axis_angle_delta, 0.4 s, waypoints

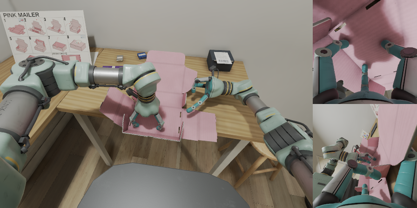R 607 -44 907, -6 100 4, -10 3 -99, 127, tips 0 28 103, 66 39 146, -95 55 129. L 468 94 817, 6 0 -100, 100 -2 6, 85, tips 0 51 146, 44 -25 147, -43 -25 146. Base. Head 8 48. Camera 104 11 1339, 66 9 -75, 14 -99 0

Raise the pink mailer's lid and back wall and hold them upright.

right position: -6.5 0.3 3.9; rotation: -0.47 -0.79 0.38 8.2; gripper: 10.8; thumb: 0.0 0.0 -0.1; index: -0.9 -0.9 0.3; middle: -0.3 0.2 -0.3
left position: -0.1 0.0 -0.4; rotation: 0.01 1.00 0.02 5.0; gripper: 8.6; thumb: 0.0 0.0 0.0; index: 0.0 0.0 0.0; middle: -0.1 0.0 0.0
base: 0.0 0.0 0.0
head: 0.8 -0.2
